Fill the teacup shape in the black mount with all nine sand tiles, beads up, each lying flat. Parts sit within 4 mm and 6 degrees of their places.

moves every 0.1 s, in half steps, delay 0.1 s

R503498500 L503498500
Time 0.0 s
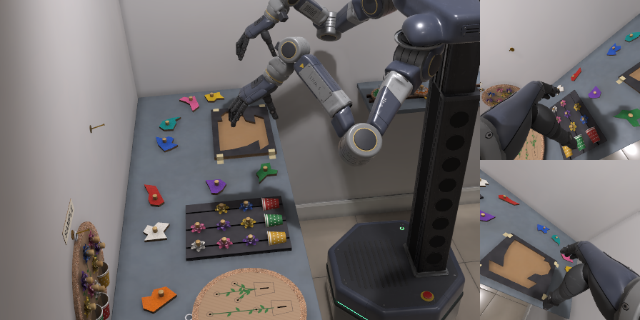C537 R497733715500600500400500497096t515488623i521606624m504606625r487607622l472604602e566731759 L492725602500600500600500503096t515512623i521394624m504394625r487393622l472396602e557717550

B503502500
B512507502
B524513504
B534519505
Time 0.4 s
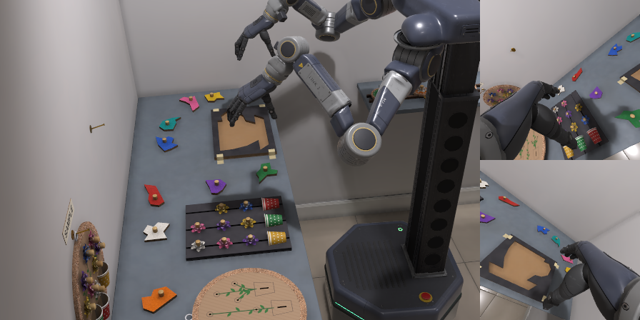C537 R493733712500600499400500497096t515488623i521606624m504606625r487607622l472604602e561731756 L489724600500600500600500503096t515512623i521394624m504394625r487393622l472396602e553717547

B542524506
B547527506
B549528507
B546527507
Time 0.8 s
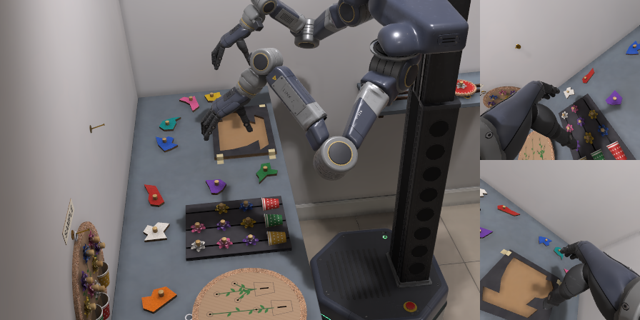C537 R471734696500600500400500495096t515488623i521606624m504606625r487607622l472604602e539731743 L468726584500600500600500505096t515512623i521394624m504394625r487393622l472396602e535717534

B541523506
B534519505
B524514503
B513507502
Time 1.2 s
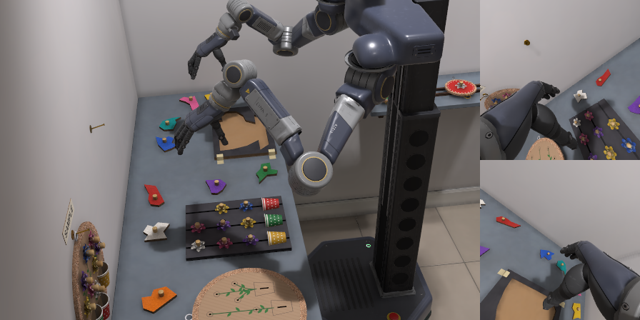C537 R456733685500600500400500493096t515488623i521606624m504606625r487607622l472604602e525731734 L455726573500600500600500507096t515512623i521394624m504394625r487393622l472396602e524717525

hold
hold
hold
hold
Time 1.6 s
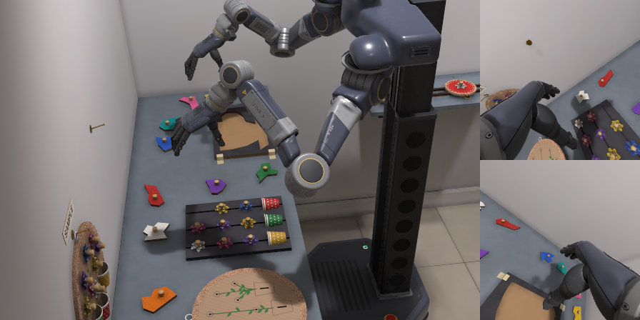C537 R455733685500600500400500493096t515488623i521606624m504606625r487607622l472604602e522731732 L455725572500600500600500507096t515512623i521394624m504394625r487393622l472396602e522717523

hold
hold
hold
hold
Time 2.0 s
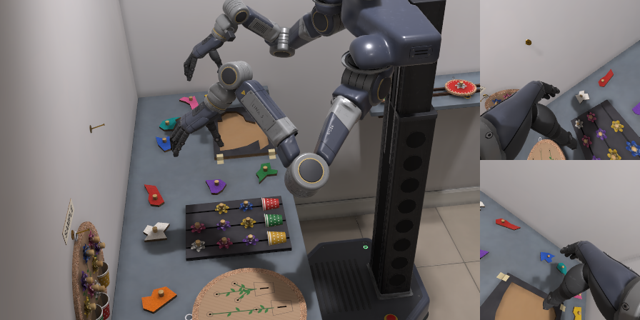C537 R454733684500600500400500493096t515488623i521606624m504606625r487607622l472604602e522731732 L454725572500600500600500507096t515512623i521394624m504394625r487393622l472396602e522717523

hold
hold
Lm500501500
Li498500500m500515500r500508501l500501501
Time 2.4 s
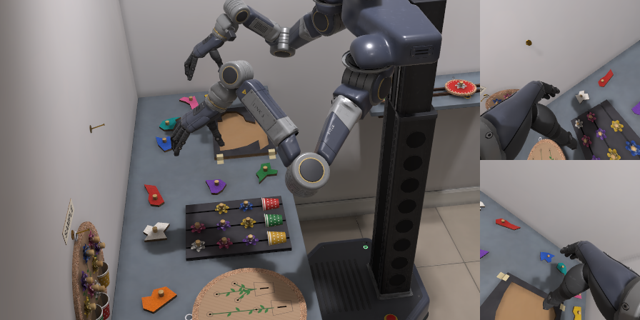C537 R455733684500600500400500493096t515488623i521606624m504606625r487607622l472604602e522731732 L454725572500600500600500507096t515512623i521394624m504394625r487393622l472396602e522717523

Li496500500m500547485r500538496l502520507
Li495500500m501554465r502562471l505552498
Lm502540454r502552451l507562471
Li498500500m502516466r503524452l505539452
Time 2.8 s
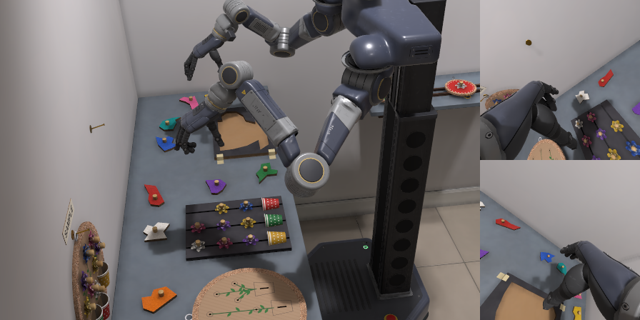C537 R455733684500600500400500493096t515488623i521606624m504606625r487607622l472604602e522731732 L454725572500600500600500507073t515512623i516396624m505452591r489456593l477450598e522717523

Ll502512463
Lm501501495l500499484
Ll501500497
L498508490500496500500t500492501i500508501r500500499l500499498
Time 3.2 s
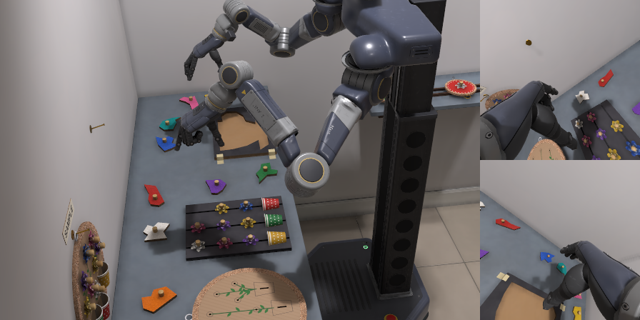C537 R455733684500600500400500493096t515488623i521606624m504606625r487607622l472604602e522731732 L454725572500600500600500507072t515512623i515394624m507456575r490460567l479461561e522717523

L490526471500490500500t500488501i500511501
L480548448500482500500t500487501i500512501
L471566428500474500500t500487500i500514500
L466578415500470500500t500487500i500514500
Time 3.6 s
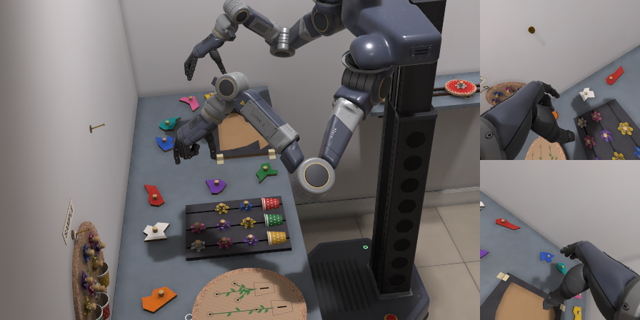C537 R455733684500600500400500493096t515488623i521606624m504606625r487607622l472604602e522731732 L450735561501600500598499520049t515497624i515410625m507456575r490460566l478461560e527723522

L464582411499470502500t500487500i500512500e534532499
L464582411499468502500t500488500i500511500e527526502
L464582411499468502500t500491500i500505500e518522507
L464582411499468502500t500498500i500505500e507520511
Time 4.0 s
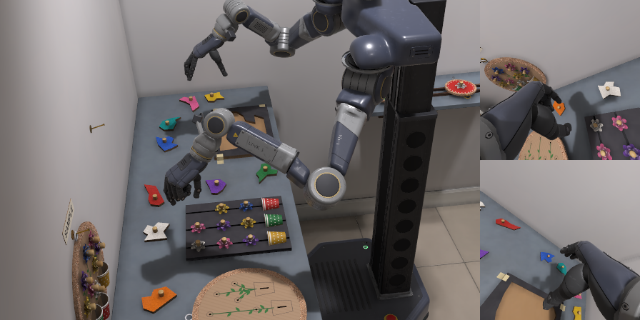C537 R455733684500600500400500493096t515488623i521606624m504606625r487607622l472604602e522731732 L441754542501600500591499542026t515482624i515425625m507456575r490460566l478461560e533729523

L464582411499468502500t500498500e498514512
L463582413499468502500t500498500i500504500m500500499
L461580412500468503500t501486497i501514497m500500497r500500498l501500498
L465578417500470503500t500497500i500503500m500500499r499500500l501500499
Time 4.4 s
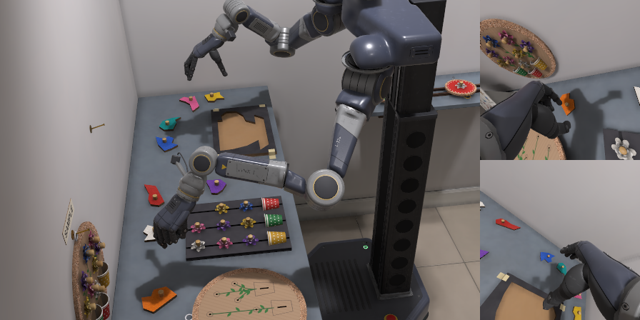C537 R455733684500600500400500493096t515488623i521606624m504606625r487607622l472604602e522731732 L434770525501600500580499560022t515480624i515429625m507456574r490460566l478461560e532731525

L470572426499474502500t499502501i499496501m500500501r500500501
L476558441499478502500t499506501r500500501l500500501
L483542460499486502500
L491524480499492502500
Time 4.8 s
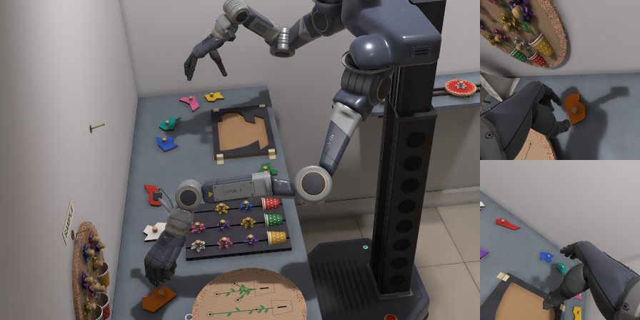C537 R455733684500600500400500493096t515488623i521606624m504606625r487607622l472604602e522731732 L428785510501600501568499574021t515478624i515428626m507456574r490460566l479461559e526731529

L497508495
hold
hold
hold
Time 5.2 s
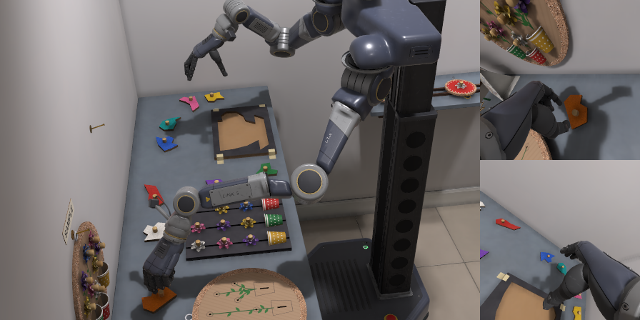C537 R455733684500600500400500493096t515488623i521606624m504606625r487607622l472604602e522731732 L427787508500600500566499575022t515479624i515428626m507456574r490460566l479461560e524730531

hold
hold
L502496501
hold
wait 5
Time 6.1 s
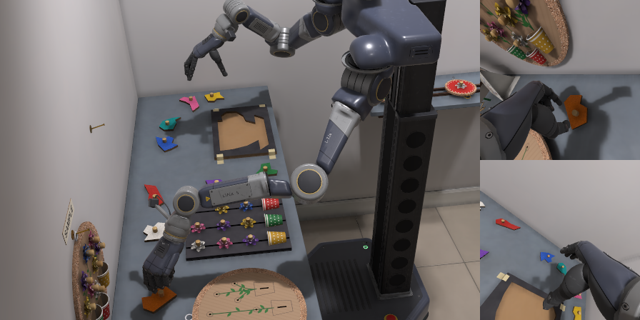C537 R455733684500600500400500493096t515488623i521606624m504606625r487607622l472604602e522731732 L427787508500600500566500575022t515479624i515428626m507456574r490460566l479461560e523730531

L499510504t500494500i500506500
L492524509
L491534511t500495500i500507500e483496515
L494534508t500496500i500507500
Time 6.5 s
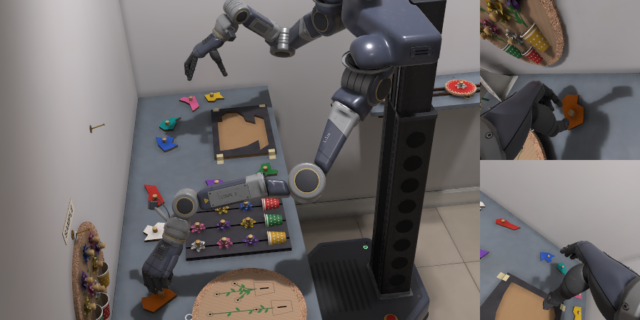C537 R455733684500600500400500493096t515488623i521606624m504606625r487607622l472604602e522731732 L425792510501600500566499575014t515474624i515434626m507456574r490460566l479461560e521730533

L496528505t500496500i501507500
L500524503t500496500i501507500
L504512501t500496500i501507500
Lt500496500i501507500
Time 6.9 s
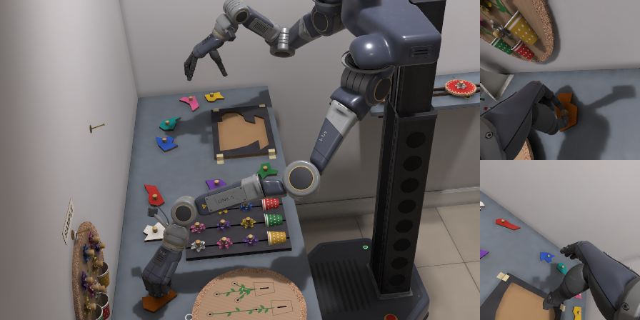C537 R455733684500600500400500493096t515488623i521606624m504606625r487607622l472604602e522731732 L424797510500600500566499575005t515469624i516442626m507456574r490460566l479461560e520731535

Lt500499500i500503499
L503500500t500495498i501507497m500500499r500500499l500500499
Lt500492498i501508497m500500497r500500497l500500497
Lt501492498
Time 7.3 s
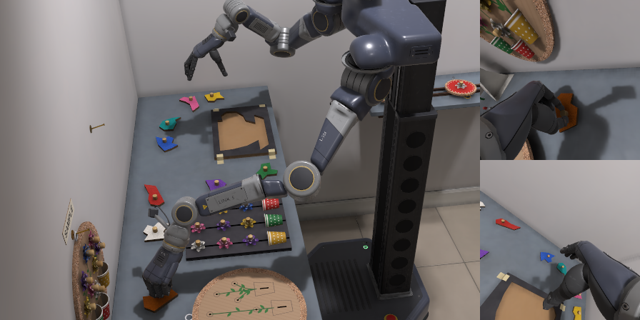C537 R455733684500600500400500493096t515488623i521606624m504606625r487607622l472604602e522731732 L424797510500600500566500575004t515469624i516444626m507456573r490460565l479461558e520731535

Lt501491498i501508498m500500497r500500497l501500497
Lt501492498m500500497r500500497
Lm500500497r500500497l501499498
hold
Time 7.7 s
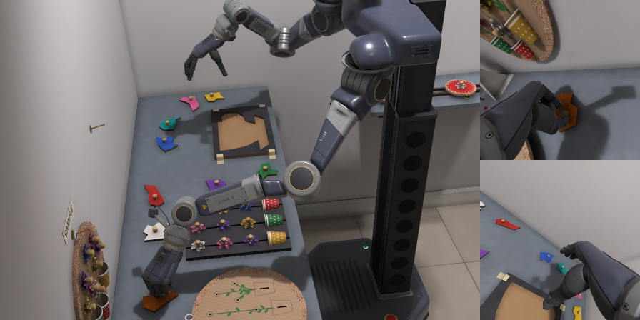C537 R455733684500600500400500493096t515488623i521606624m504606625r487607622l472604602e522731732 L424797510500600500566500575004t515469624i516444626m507456569r490460561l479460555e520731535

L502494501m500500497r500499497l500500498
L502472501
L504448508499502502500m500500497l500499498
L513442541500516500500
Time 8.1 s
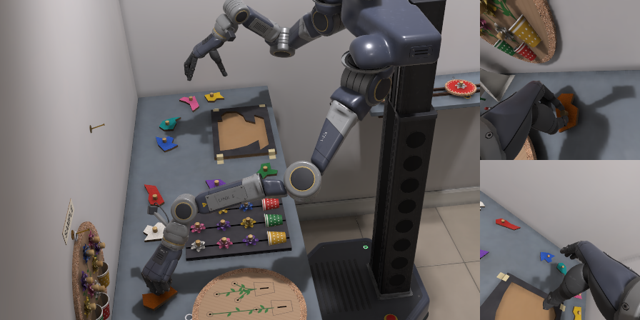C537 R455733684500600500400500493096t515488623i521606624m504606625r487607622l472604602e522731732 L424792511500600500566500575004t515469624i516444626m507456566r490459558l479460553e521731533

L522452580500530500500r499499499e538516482
L529472606500540500500e540524489
L532490619500546500500e537528499
L533500625501548498500e530526504
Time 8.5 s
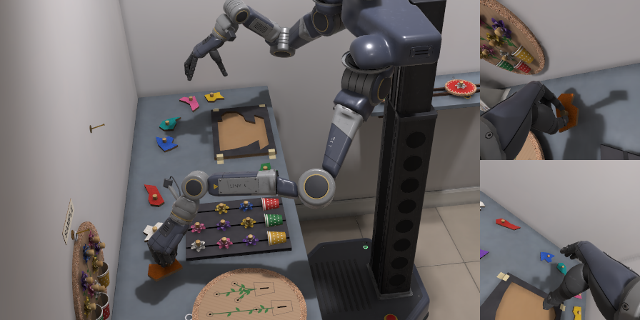C537 R455733684500600500400500493096t515488623i521606624m504606625r487607622l472604602e522731732 L430785532500600499584501554004t515469624i516444626m507456565r490458558l478459552e530736530

L533500625501548498500e522522508
L534500623501546498500e515518510
L532500622501546498500e508512509
L532500622502548501500e502508510
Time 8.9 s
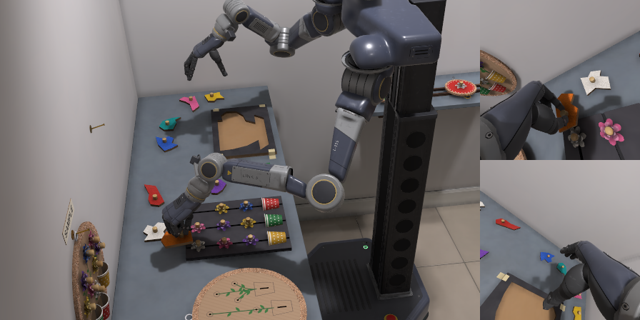C537 R455733684500600500400500493096t515488623i521606624m504606625r487607622l472604602e522731732 L437785559500600499598500521004t515469624i516444626m507456565r490458558l478459552e535740532

L531498623502548501500e496506512
L532498622501546498500e484502513
L532500622501546498500e479500514
L532500622500546500500e472496516
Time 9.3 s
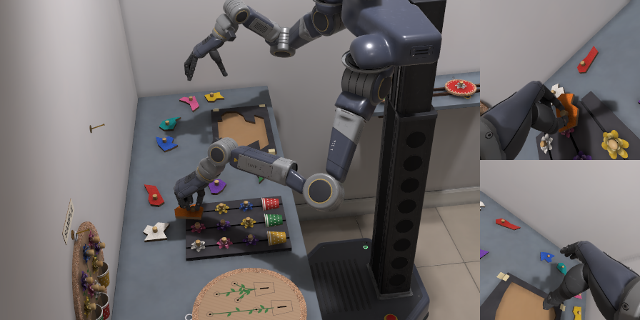C537 R455733684500600500400500493096t515488623i521606624m504606625r487607622l472604602e522731732 L444785586500600500599500485004t515469624i516444626m507456565r490458558l478459552e532741535

L532498622502546501500e465492521
L532498622503546500500e460490524
L534498620501546498500e452488530
L534498620500546500500e448484538
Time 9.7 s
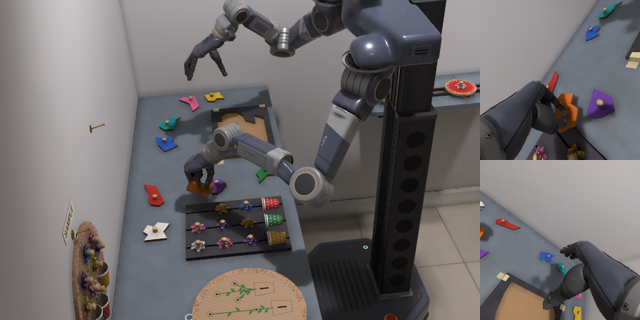C537 R455733684500600500400500493096t515488623i521606624m504606625r487607622l472604602e522731732 L450785613500600500587499451004t515469624i516444626m507456565r490458558l478459552e523739540

L531498621502546501500e446482544
L531498621502548501500e445480551
L534500620500548500500e445478561
L534498620500546500500e447476571
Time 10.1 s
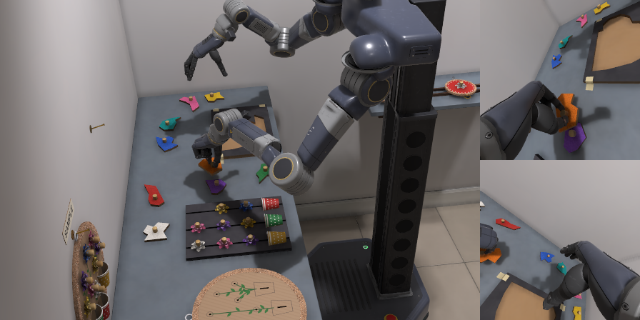C537 R455733684500600500400500493096t515488623i521606624m504606625r487607622l472604602e522731732 L457785640500600499564499423004t515469624i516444626m507456565r490458558l478459552e511734552

L534498620503546500500e451476579
L532498619503546500500e458476587
L530500618502544501500e467476597
L529508606502540501500e480482597
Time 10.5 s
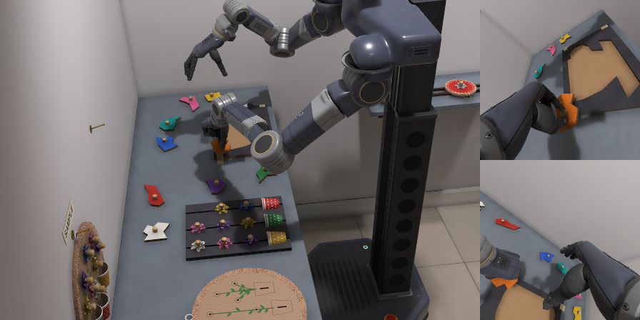C537 R455733685500600500400500493096t515488623i521606624m504606625r487607622l472604602e522731732 L464786667500600499534499406004t515469624i516444626m507456565r490458558l478459552e502729571

L524518587502534501500e493490587
L515530548502520501500e503502557
L504534514
L501522496
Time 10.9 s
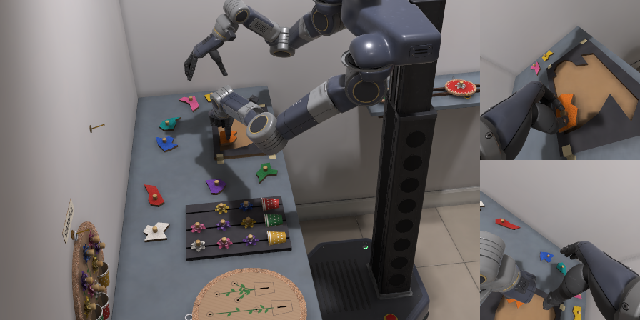C537 R455733685500600500400500493096t515488623i521606624m504606625r487607622l472604602e522731732 L467791680500600499518499402004t515469624i516444626m507456565r490458558l478459552e501728584

hold
hold
hold
hold
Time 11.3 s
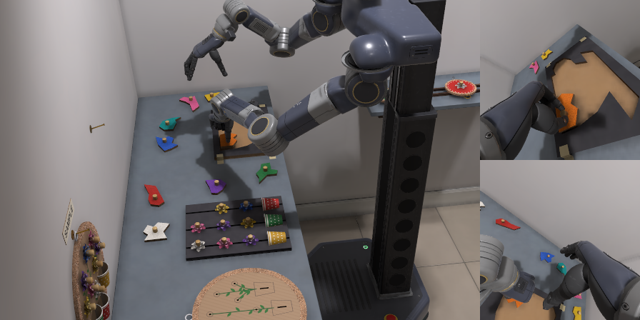C537 R455733684500600500400500493096t515488623i521606624m504606625r487607622l472604602e522731732 L467792679500600500518500402004t515469624i516444626m507456565r490458558l478459552e502729584

hold
hold
L504500495
hold
L503498497
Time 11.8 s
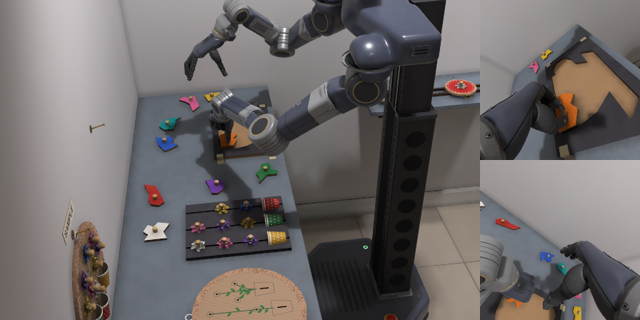C537 R455733685500600500400500493096t515488623i521606624m504606625r487607622l472604602e522731732 L467793679500600500518500402004t515469624i516444626m507456565r490458558l478459552e502729584

hold
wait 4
L500498500504500498500
L497500500507498498500
L498506499506498499500
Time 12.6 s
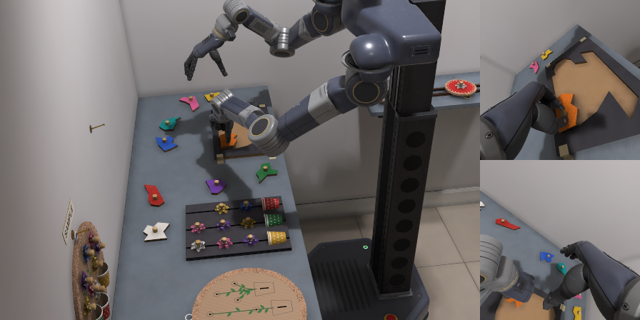C537 R455733685500600500400500493096t515488623i521606624m504606625r487607622l472604602e522731732 L467793679501600502518502402004t515469624i516444626m507456565r490458558l478459552e503730583

L500510497
L503510497
L504508498
L503506497
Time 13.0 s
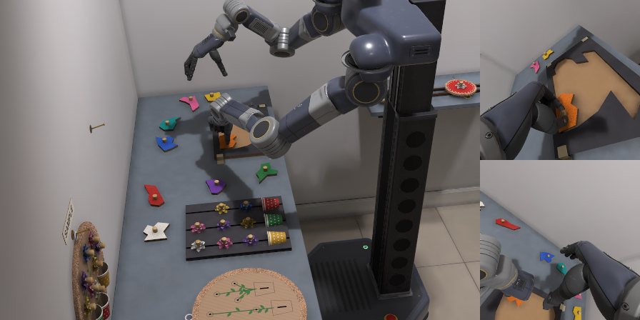C537 R455733685500600500400500493096t515488623i521606624m504606625r487607622l472604602e522731732 L467795679501600503519503402004t515469624i516444626m507456565r490458558l478459552e504731583

L499504494
L498502496
L500502497
hold
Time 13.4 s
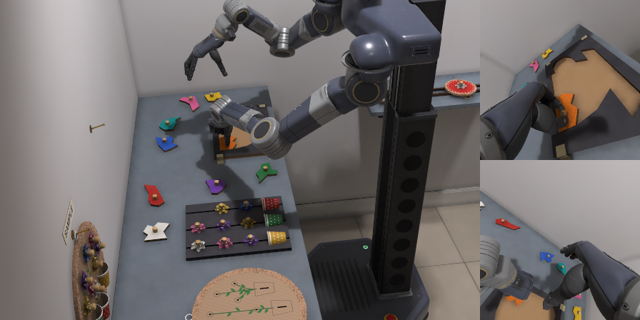C537 R455733684500600500400500493096t515488623i521606624m504606625r487607622l472604602e522731732 L466796679501600503519503402004t515469624i516444626m507456565r490458558l478459552e504731584

hold
Lt502494499i501506498
L503496497t500498499i500502499
Lt500501500i500499500
Lt500502500i500498500
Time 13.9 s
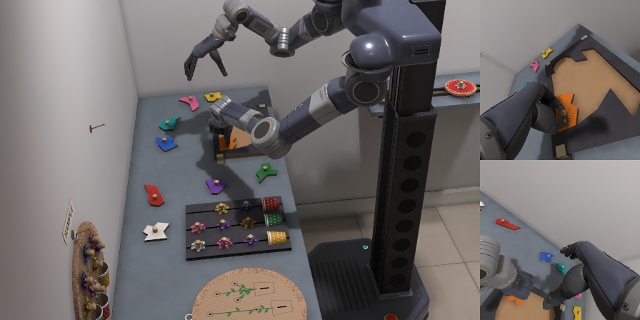C537 R455733685500600500400500493096t515488623i521606624m504606625r487607622l472604602e522731732 L466796679501600503519503402005t515470624i516443626m507456565r490458558l478459552e504732583

Lt500503500i500497500
Lt500504500i499496500
Lt500505500i499491500m500500502r500500503l500502502
Lt500502500i499493499r500500504l501502503
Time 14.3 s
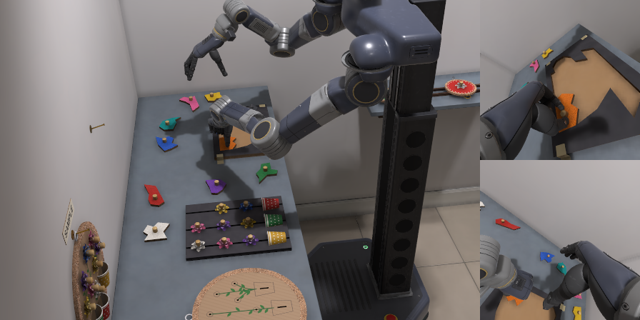C537 R455733685500600500400500493096t515488623i521606624m504606625r487607622l472604602e522731732 L466796679501600503519503402009t515473624i516440626m507456565r490458558l478459552e504731583

Lt500498500m499501507r500501503l500501502
Lr500500502l500500502
Ri499500500m500491500r500498500 Lt500498500m500500505r500500502
Ri497500500m500470494r500475500l501490505 Lr500500502l501500502
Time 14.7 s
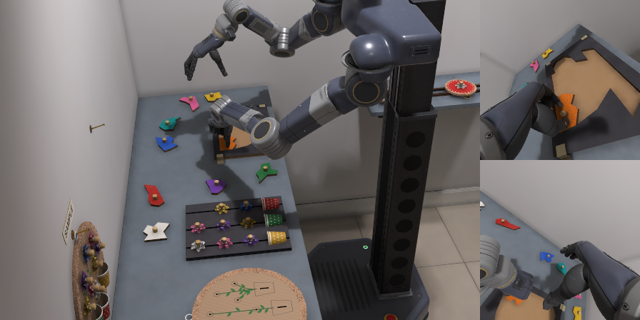C537 R455733685500600500400500493096t515488623i521606624m504606625r487607622l472604602e522731732 L466796679501600503519503402013t515473624i515433625m506457572r490459562l478460556e504731583

Ri495500500m501448474r501445484l504460505 Lm500499502r500500502
Ri495500500m502451454r502442458l507438483 Lr500500502l500500502
Rm502472458r502464448l506450456 Lr500500502l500500502
Rr501489463l503478457
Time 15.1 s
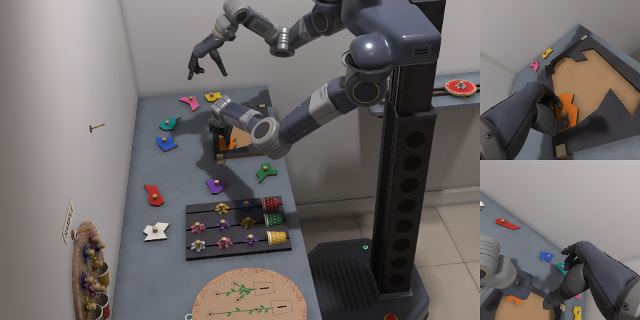C537 R455733685500600500400500493073t515488623i516605624m505547589r489544592l478548597e522731732 L466796679501600503519503402013t515473624i515433625m506456574r490459564l478461558e504731583

Rr501499485l500499478 Lr500501501
Rr501500496l500500494 Lr500501501l501500501
Rr500500499l501500498
Rl501500498
hold
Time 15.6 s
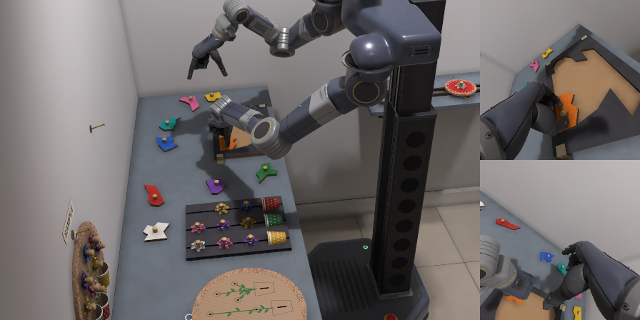C537 R455733685500600500400500493072t515488623i515605624m506544575r490540566l479539562e522731732 L466796679501600503519503402013t515473624i515433625m506456574r490460566l479461560e504731583

Rl500500498
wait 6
R487516500500502500500t500504501i500491502 L501470498497500500500
R469538503500506500500t500512502i500483502 L502444491494500501500
R451560506500508500500t500511501i500484501 L499442450494500501500e485480449
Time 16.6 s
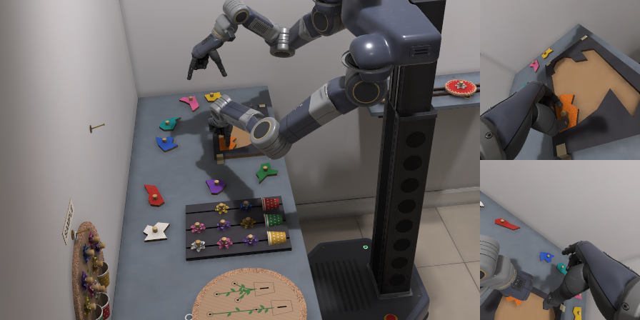C537 R452736685500600500400500494066t515490624i515600625m506544575r490540566l479539560e522733731 L466792679500600502519502402013t515473624i515433625m506456574r490460566l479461560e502729582

R437574511502510501500t500512500i500489500 L497456405e498494411
R430582510502514501500t500510500i500489500 L495474380e516510395
R427586510500514503500t500511500i500488500 L497490371e531518396
R426588512499512502500t500512500i500489500 L498498369e540518404
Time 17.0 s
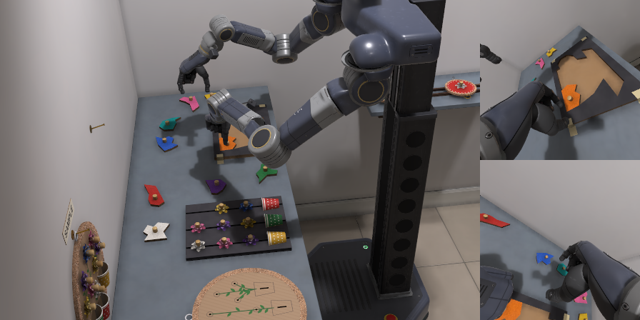C537 R440750687501600500400501502045t515504625i515584626m506544575r490540566l479539560e522736727 L465784662500600500519500402013t515473624i515433625m506456574r490460566l479461560e503729566

R426586515499514502500t500510500i500495500 L497500371e546514411
R429586514500514503500t500510500i500497500 L494502371e550510417
R430586513502512501500t500506499i501489498m500500499r500500499l500501499 L495502370e552508424
R437578511502512501500t500500499i500499500r501500500 L495500370e554506433
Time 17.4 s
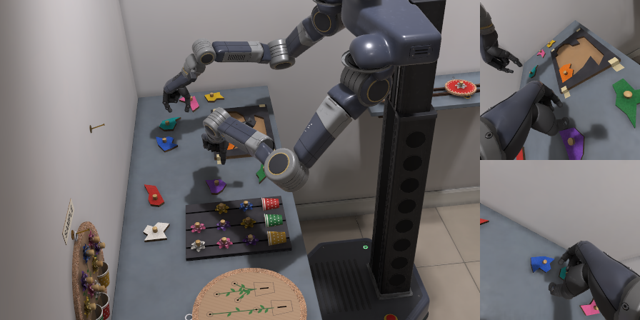C537 R422773691501600500401501512025t515519625i515573626m506544575r490540566l479539560e516737720 L463784630500600500519500402013t515473624i515433625m506456574r490460566l479461560e516733542

R447564508500510503500t500505499i500495499r500500499l500500499 L495500370e554502441
R464548507500508503500t500501501i499504501r500500501 L495500370e550498448
R478532505 L497500374e545494454
R490514502500502503500t500499500m500500501 L497498384e538492463
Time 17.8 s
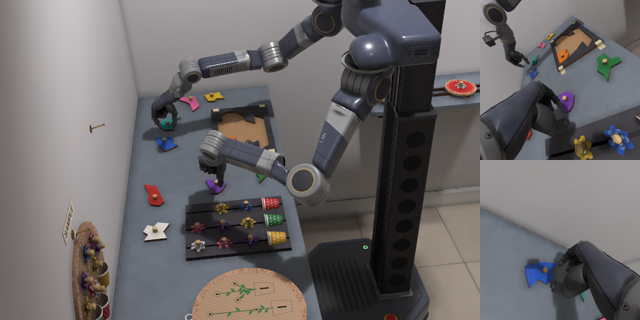C537 R411786692501600500402501519021t515522624i515570625m506544574r490540566l478539559e511736715 L462784602500600500519500402013t515473624i515433625m506456574r490460566l479461560e528733530

L495500398e527492473
L497498425e517492483
L499498450e509494489
R502500501 L501500477
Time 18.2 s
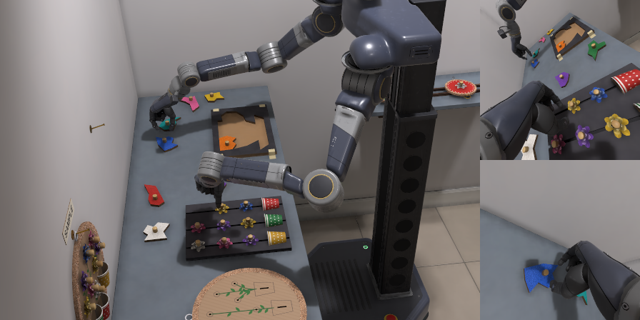C537 R410787692500600500402500519022t515521624i515572626m506544575r490540567l478539559e511736715 L461784582500600500519500402013t515473624i515433625m506456574r490460566l479461560e533732525

L501500493
hold
hold
hold
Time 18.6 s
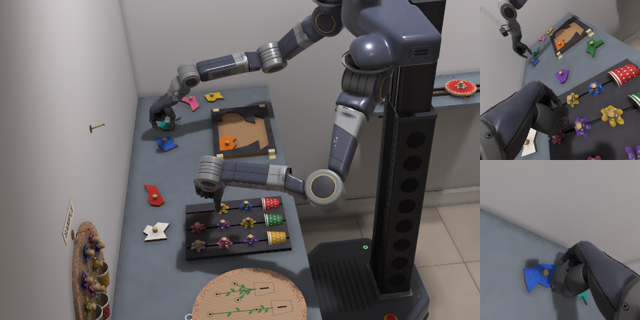C537 R410787692500600500402500519022t515521624i515572626m506544575r490540567l478539559e511736715 L461784580500600500519500402013t515473624i515433625m506456574r490460566l479461560e533732525

hold
R503496500 L502500501
L502500504
hold
R503498500
hold
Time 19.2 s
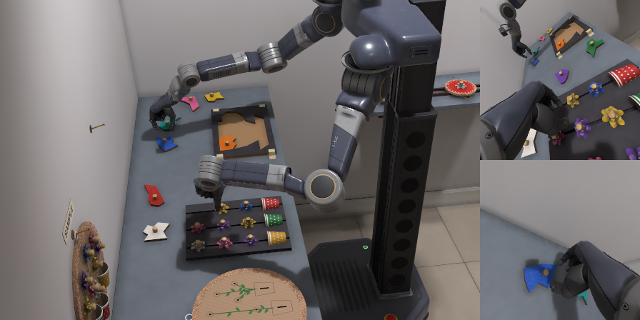C537 R411787692500600500402500519022t515521624i515572626m506544575r490540567l478539559e511736715 L461784580500600500519500402013t515473624i515433625m506456574r490460566l479461560e533732525

hold
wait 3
R502512494t500505500i500493499
R499528489
R497536487i500494500
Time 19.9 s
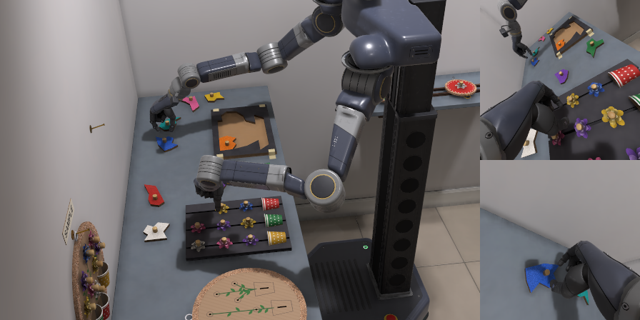C537 R410790691500600500402500519016t515524624i515567625m506544575r490540567l478539559e511737714 L461784580500600500519500402013t515473624i515433625m506456574r490460566l479461560e533732525

R499536489t500503500i500496500
R502532494t500503500i501496500
R503524497t500503500i501495500
R503512500t499503500i500496500
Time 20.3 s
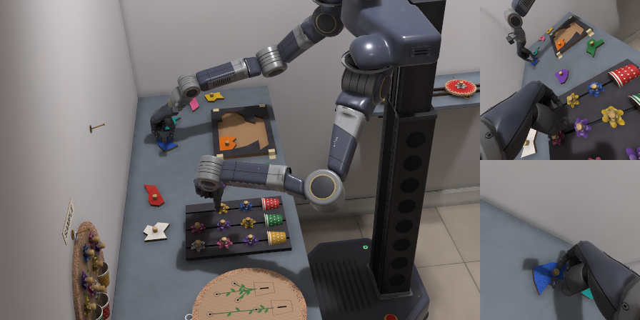C537 R410797690500600500402500519010t515528624i516562625m506544575r490540567l478539559e510738711 L461784580500600500519500402013t515473624i515433625m506456574r490460566l479461560e533732525

Rt500504500i500496500
Rt500504500i500495500
Rt500504500i500495500
R502498501t500501500i500499500r500500499
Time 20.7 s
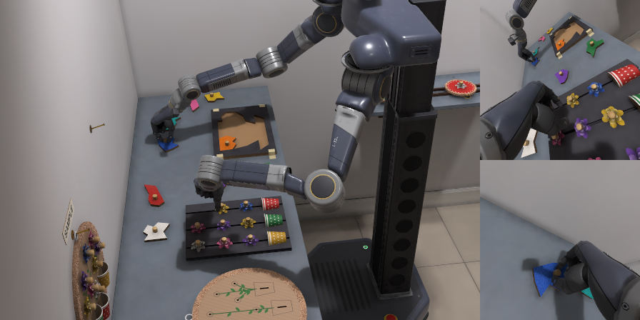C537 R410798690500600500402500519005t515531624i516558626m506544575r490540567l478539559e510739711 L461784580500600500519500402013t515473624i515433625m506456574r490460566l479461560e533732525

Rt500504499i501495498m500500498r500500498
Rt500507498i501493497m500500497r500500497l501500497
Rt500508498i501492498m500500497r500500497
Rt501508498i501493498m500500497r500500497
